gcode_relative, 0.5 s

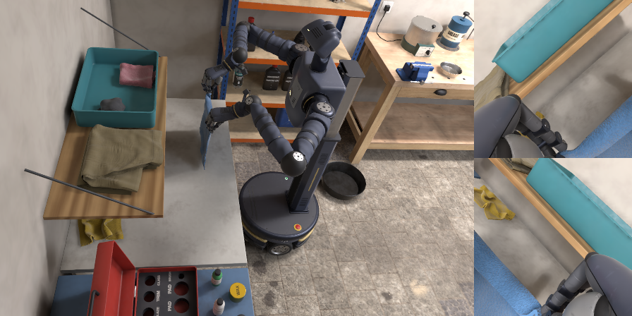R 522 -58 1087, 24 10 -97, 90 35 26, 0, tips 13 40 125, 18 48 125, 4 52 125, -13 47 122, -28 49 109. L 517 189 1087, 26 -3 -97, -96 12 -26, 0, tips 14 -38 125, 22 -53 127, 4 -52 126, -12 -47 121, -27 -49 110. Base. Camera 673 1385 2204, -16 -66 -73, -99 9 13

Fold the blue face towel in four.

T1 G91 G1 X-20.6 Y-39.9 Z14.9 A0.1 B-0.2 C0.8 S0.0
T2 G91 G1 X-20.5 Y-39.0 Z14.4 A0.0 B-0.1 C0.5 S0.0
